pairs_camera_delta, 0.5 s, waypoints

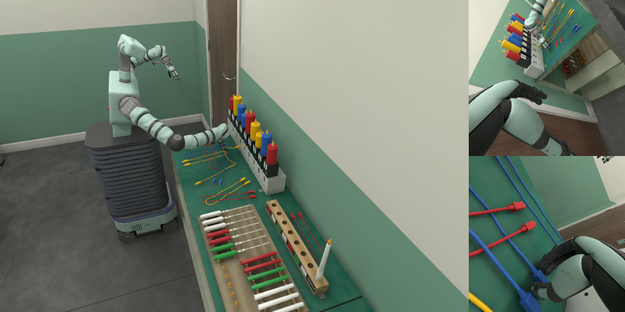R -82 -77 1869, 18 67 72, -39 -62 68, 20, tips 12 22 104, 20 56 106, 5 55 105. L -435 -560 2135, 15 70 70, -68 -44 59, 81, tips 13 10 103, 18 -89 104, 3 -90 105. Base. Camera 1076, 0 -80 -60

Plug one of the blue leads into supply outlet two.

R: position x=+1 y=+2 z=+2 rotation rx=+0.1 ry=-0.1 rz=+0.1 grip=-20 thumb thumb_x=+1 thumb_y=+15 thumb_z=-3 index index_x=-1 index_y=-11 index_z=-2 middle middle_x=+0 middle_y=-10 middle_z=-2 | L: position x=+2 y=+0 z=+0 rotation rx=+0.1 ry=+0.0 rz=+0.1 | base forward=+0 left=+0 turn_left=+0.0
